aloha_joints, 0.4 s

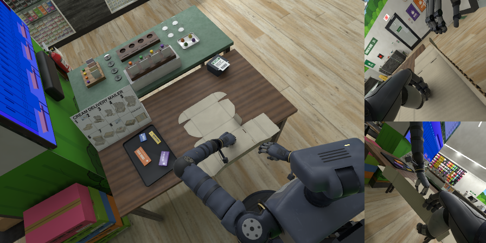R joints -32 33 -27 137 -16 -33 29, 325 -103 876, 41 20 -89, 81 38 46, 42, tips 15 19 124, 21 76 125, 4 76 125, -12 76 121, -27 78 110. L joints 88 17 -140 83 36 14 40, 501 -4 816, 12 -18 -98, -4 98 -19, 0, tips 13 -45 122, 21 -52 124, 4 -55 125, -12 -56 122, -28 -59 109. Torso joints 750. Base. Camera 67 301 2111, 50 -9 -86, -49 -85 -19
[1.535, 0.291, -2.439, 1.449, 0.622, 0.247, 0.692, 0.00, 0.013, -0.045, 0.122, 0.021, -0.052, 0.124, 0.004, -0.055, 0.125, -0.012, -0.056, 0.122, -0.028, -0.059, 0.109, -0.566, 0.571, -0.463, 2.399, -0.276, -0.577, 0.511, 0.43, 0.015, 0.019, 0.124, 0.021, 0.076, 0.125, 0.004, 0.076, 0.125, -0.012, 0.076, 0.121, -0.027, 0.078, 0.110, 0.750, 0.000, 0.000, 0.000]

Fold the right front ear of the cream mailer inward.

[1.506, 0.279, -2.443, 1.420, 0.618, 0.250, 0.688, 0.01, 0.015, -0.039, 0.124, 0.021, -0.054, 0.125, 0.004, -0.054, 0.124, -0.012, -0.057, 0.122, -0.028, -0.059, 0.109, -0.691, 0.521, -0.264, 2.371, -0.283, -0.659, 0.607, 0.54, 0.015, 0.014, 0.124, 0.021, 0.081, 0.125, 0.004, 0.081, 0.125, -0.012, 0.081, 0.121, -0.027, 0.083, 0.109, 0.748, 0.000, 0.000, 0.000]
